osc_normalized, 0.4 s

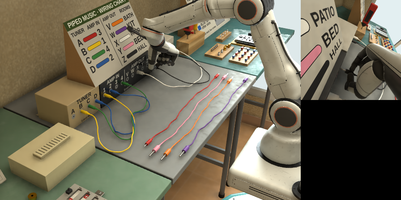R 685 -177 42, 21 -1 -98, -5 -100 0, 0, tips 24 53 154, 26 80 156, 9 64 89, -14 61 80, -31 59 73. Base. Camera -89 1112 800, 45 -72 -52, -85 -53 0

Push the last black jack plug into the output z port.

[0.055, 0.001, 0.004, 0.000, 0.000, 0.000, 1.00, 0.003, 0.014, -0.010, 0.009, -0.020, -0.013, 0.000, 0.000, 0.000, 0.000, 0.000, 0.000, 0.000, 0.000, 0.000, 0.000, 0.000, 0.000]
